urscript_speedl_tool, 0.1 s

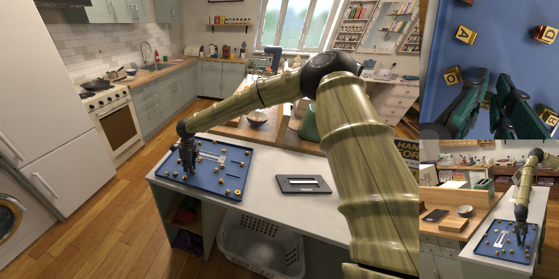R -100 589 572, -2 100 0, 34 1 94, 14. Base. Camera 1506, 0 59 81, 100 0 0

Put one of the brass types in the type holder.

speedl(in_tool([0.000, 0.000, 0.000, 0.00, 0.00, 0.00]), a=5)
rq_move(238)
set_base([0.000, 0.000, 0.00])
